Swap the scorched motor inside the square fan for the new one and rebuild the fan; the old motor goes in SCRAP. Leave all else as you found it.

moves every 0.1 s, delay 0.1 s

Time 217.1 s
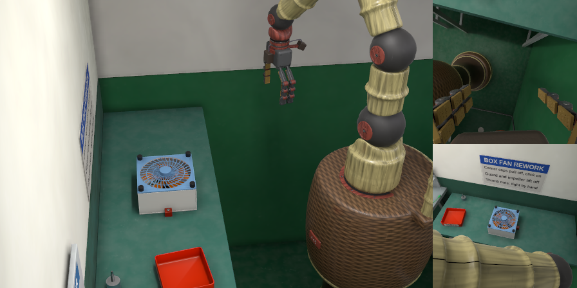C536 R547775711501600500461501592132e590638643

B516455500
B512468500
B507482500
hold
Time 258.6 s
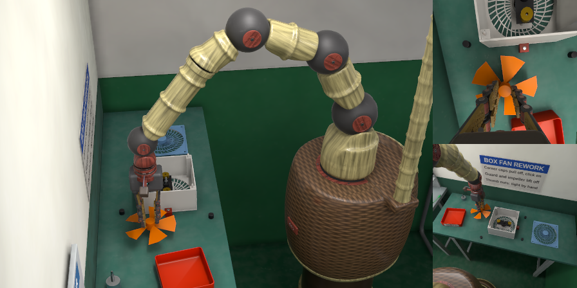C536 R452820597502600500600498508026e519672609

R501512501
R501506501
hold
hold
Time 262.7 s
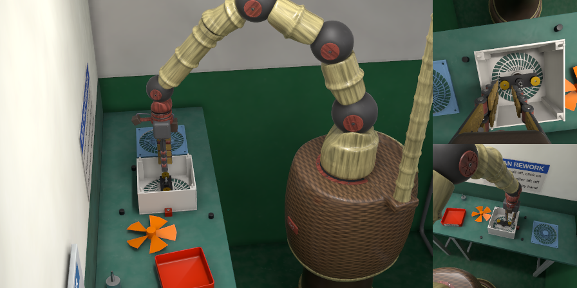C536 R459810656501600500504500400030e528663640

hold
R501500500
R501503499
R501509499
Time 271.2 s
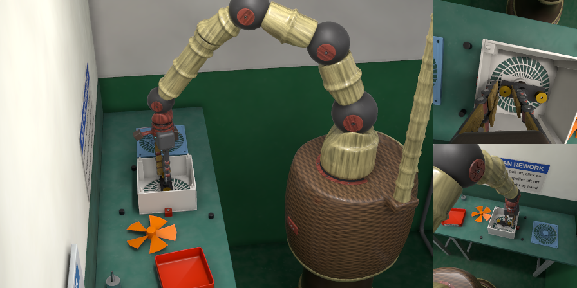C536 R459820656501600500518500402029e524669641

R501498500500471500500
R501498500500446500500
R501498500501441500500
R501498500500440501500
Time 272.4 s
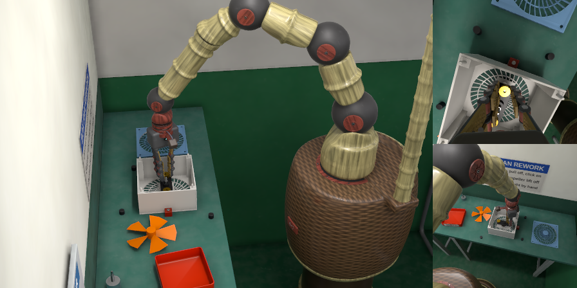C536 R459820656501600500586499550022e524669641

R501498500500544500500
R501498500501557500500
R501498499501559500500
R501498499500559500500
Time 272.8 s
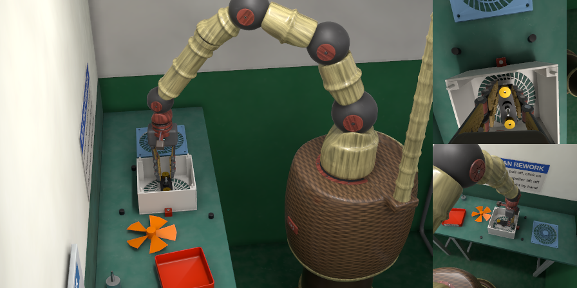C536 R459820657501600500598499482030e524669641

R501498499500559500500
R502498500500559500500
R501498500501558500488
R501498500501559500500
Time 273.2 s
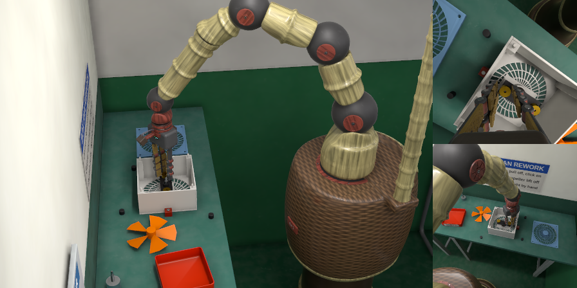C536 R459820657501600500553499415030e524669641

R501498499501551500500
R501498499500513501500
R501498499500470501500
R501498501500446500500
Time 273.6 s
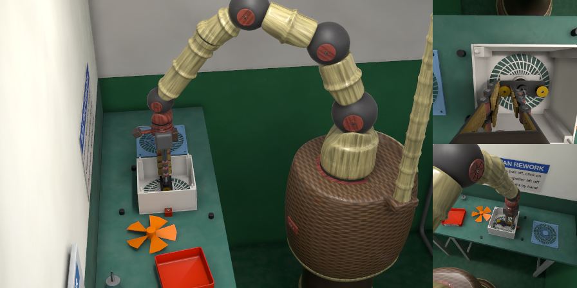C536 R459820656501600500533500406023e524669641

R501498501500441500500
R501498501500441500494
R501498501500441500500
R501498500500441500500
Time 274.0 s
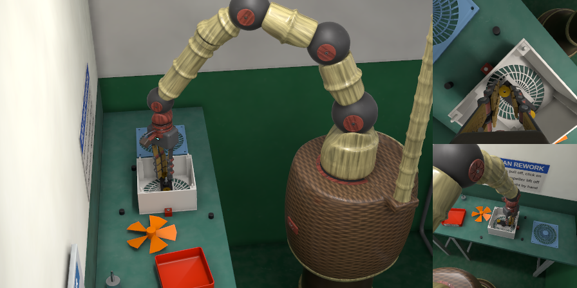C536 R459820656501600500592499460022e524669641

R500498500500440501500
R500498500500440501500
R500498500500445500510
R500498500500464500508
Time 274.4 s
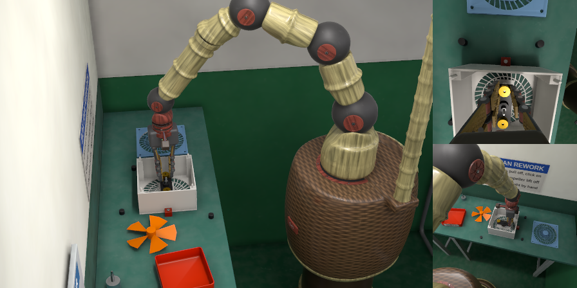C536 R459820656501600500592499539022e524669641

R500498500500488500500
R500498500500520501500
R501497500500544501500
R503497499500556500500
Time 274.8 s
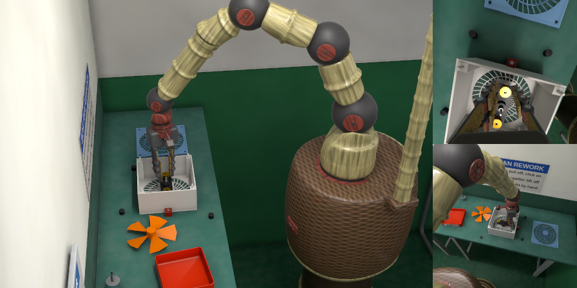C536 R459820657501600500597499523030e524669641

R502498499500559500500
R501499499500559500500
R501499500500559500500
R501498500500559500500
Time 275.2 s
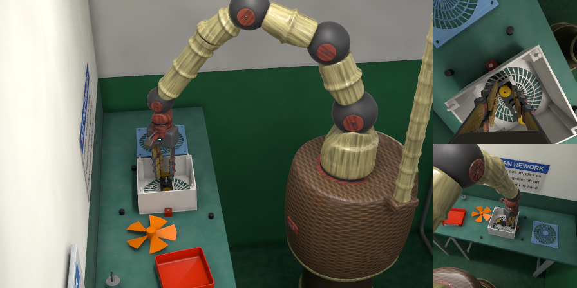C536 R459820656501600500583499444030e524669641

R501498500500559500488
R501498499500558500500
R502498499501555500500
R502498499501536500500
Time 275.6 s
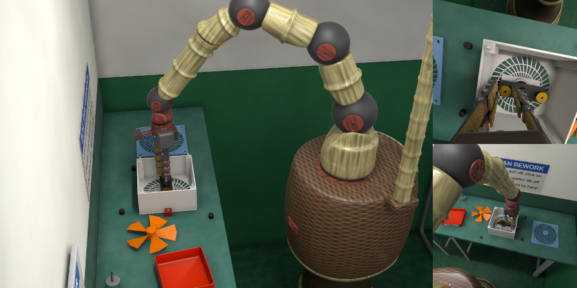C536 R459820657501600500516500401030e524669641

hold
hold
R501498501500500500500
hold
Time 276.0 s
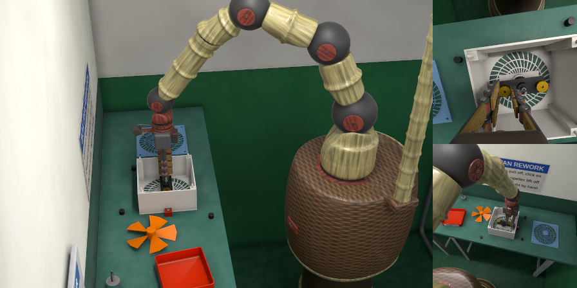C536 R459820656501600500504500400023e524669641

R501498500500500500494
hold
hold
R501498500500477500500
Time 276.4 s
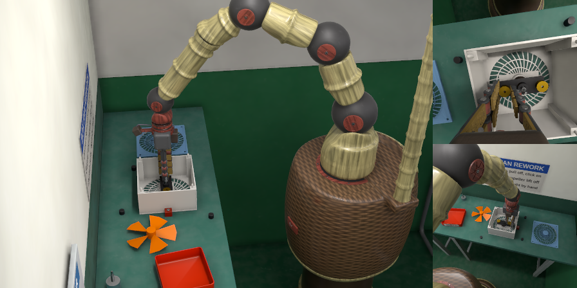C536 R459820656501600500503500400022e524669641

R501498501500454500500
R501498501500442501500
R501498500500441501500
R501498500500440500500
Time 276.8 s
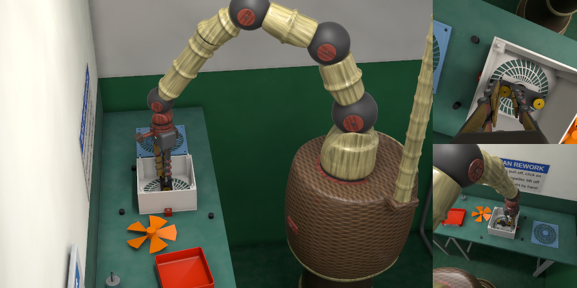C536 R459820656501600500568500426022e524669641

R501498500500440500500
R501498500500441500500
R501498500500441500500
R501498500500441500500
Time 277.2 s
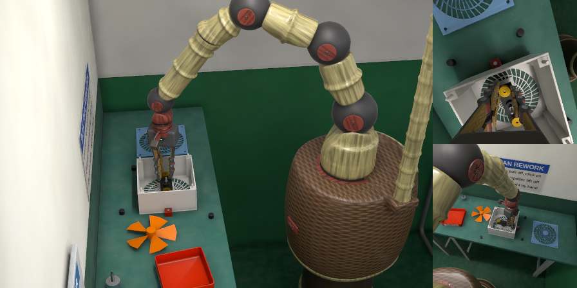C536 R459820656501600500600499501022e524669641

R501498500500445500510
R501498500500464500508
R501498500500489500500
R501498500500520500500
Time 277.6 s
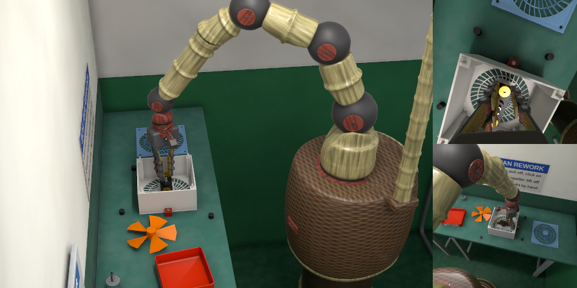C536 R459820657501600500586499550024e524669641

R501498500500544500500
R501498499500557500500
R501498499500559500500
R501498499500559500500
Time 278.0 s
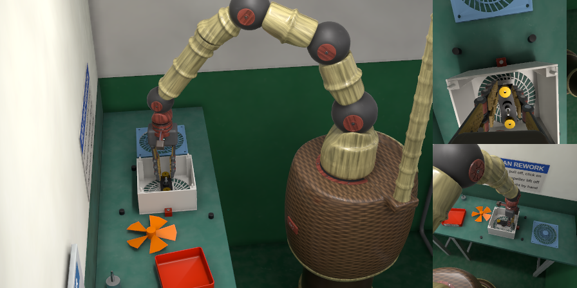C536 R459820657501600500598499482030e524669641

R502498499500559500500
R501498499500559500500
R501498500500559500488
R501498500500558500500
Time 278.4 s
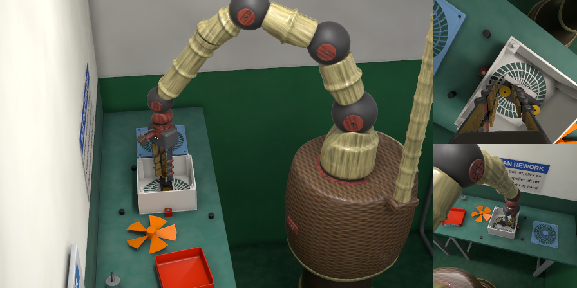C536 R459820656501600500553499415030e524669641

R501498500501551500500
R501498499501513500500
R501498499500470500500
R501498500500446501500
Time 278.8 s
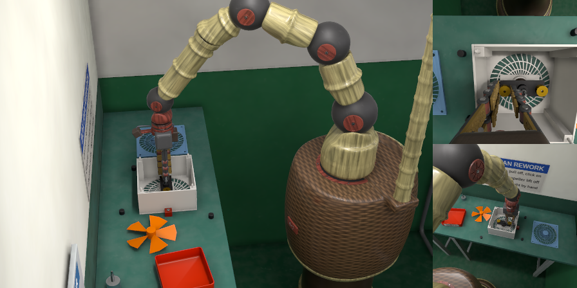C536 R459820656501600500533500406023e524669641

R501498501500441501500
R501498501500441500494
R501498501500440500500
R501498501500440500500
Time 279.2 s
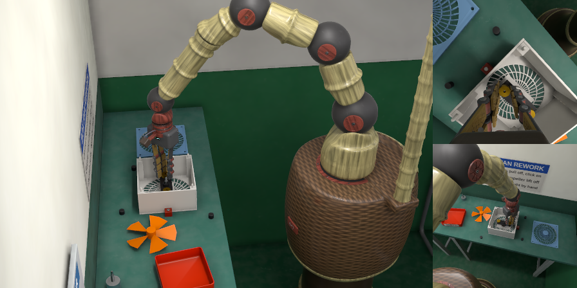C536 R459820656501600500592499460022e524669641

R501498500500441500500
R500498500500441500500
R500498500500444500510
R500498500500463500507
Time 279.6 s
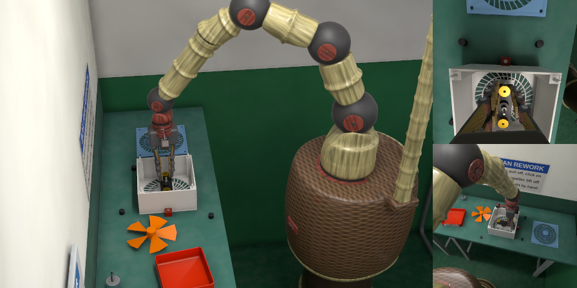C536 R459820656501600500592499539022e524669641

R500498500500488500500
R500498500500520500500
R501498500500544500500
R502498500500556500500
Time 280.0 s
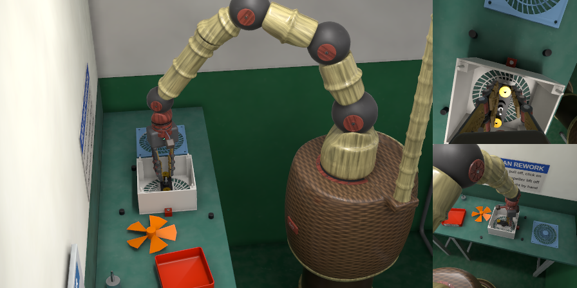C536 R459820657501600500597499524030e524669641

R502498499500559500500
R501498499501559500500
R501498499501559500500
R501498500500559500500
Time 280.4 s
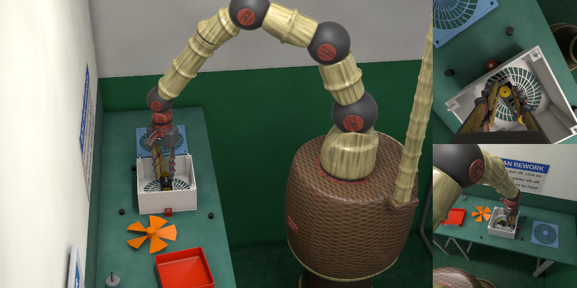C536 R459820656501600500583499444030e524669641

R501498500500559501489
R501498500500559500500
R502498499501551500500
R501498499500512500500
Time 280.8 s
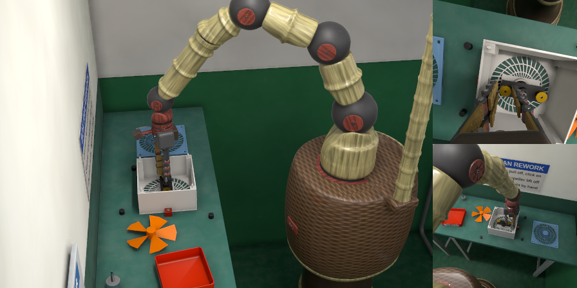C536 R459820657501600500518500402027e524669641

R501498499500470500500
R501498500500446500500
R501498500500441501500
R501498500500441501494
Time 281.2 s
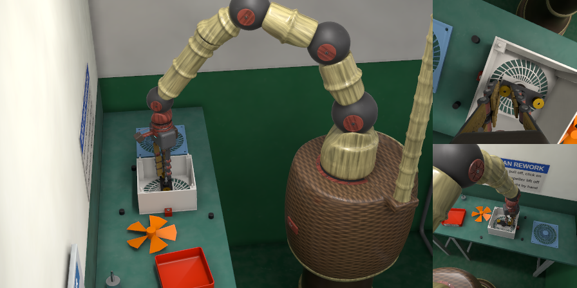C536 R459820656501600500569499427023e524669641

R501498500500442501500
R501498500500442500500
R501498500500441500500
R501498500500441500500
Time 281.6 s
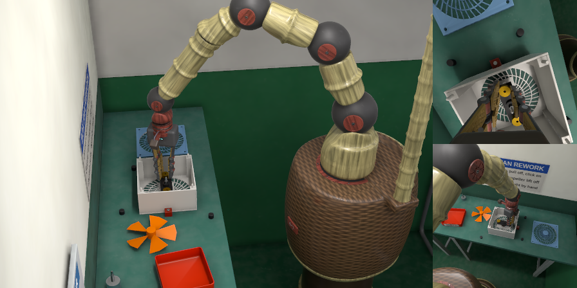C536 R459820656501600500600499501022e524669641

R501498500500445500510
R501498500500464500507
R501498500500485500500
hold
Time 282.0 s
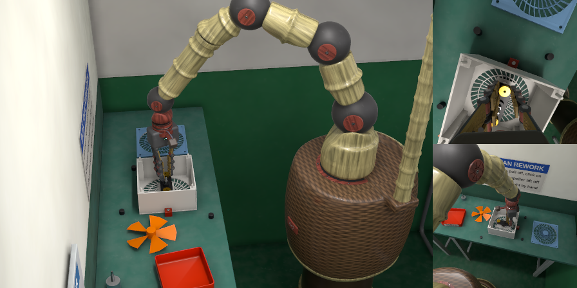C536 R459820657501600500586499552028e524669641

hold
hold
hold
hold
